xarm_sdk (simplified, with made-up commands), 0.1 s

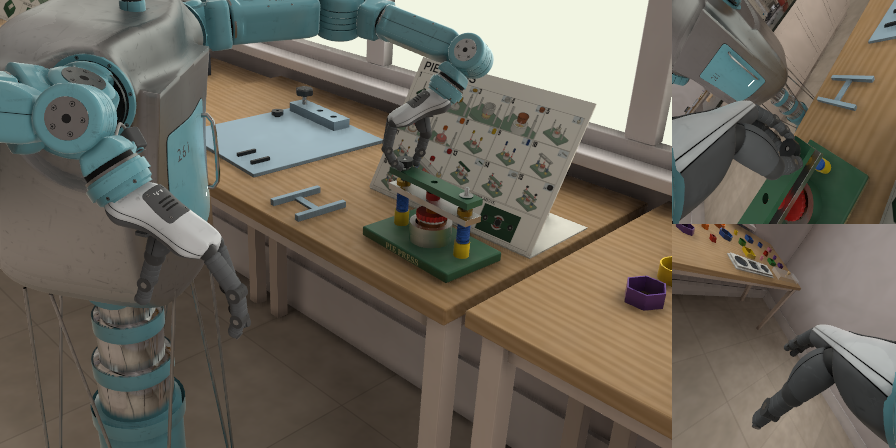R 270 -480 258, 0 0 -100, 96 -29 0, 96, tips 15 -12 123, 21 106 124, 4 106 125. L 473 229 152, -2 -2 -100, 92 39 -2, 22, tips 18 -26 124, 25 -66 126, 3 -61 125. Base. Camera 496 -1176 710, -10 89 -44, 99 11 1
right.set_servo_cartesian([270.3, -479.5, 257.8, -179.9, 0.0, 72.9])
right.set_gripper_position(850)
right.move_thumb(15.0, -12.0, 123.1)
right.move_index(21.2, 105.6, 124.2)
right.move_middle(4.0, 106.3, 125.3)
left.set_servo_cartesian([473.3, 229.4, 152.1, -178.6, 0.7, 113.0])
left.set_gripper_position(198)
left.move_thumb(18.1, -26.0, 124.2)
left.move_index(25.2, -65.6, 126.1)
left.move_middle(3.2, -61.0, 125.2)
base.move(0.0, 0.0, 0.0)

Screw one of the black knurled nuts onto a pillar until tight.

right.set_servo_cartesian([270.4, -479.0, 258.0, -179.9, 0.1, 72.9])
left.set_servo_cartesian([472.9, 230.4, 151.9, -178.3, 0.4, 112.7])
left.set_gripper_position(228)
left.move_thumb(16.7, -24.4, 124.1)
left.move_index(25.1, -67.1, 126.2)
left.move_middle(3.8, -62.7, 125.1)
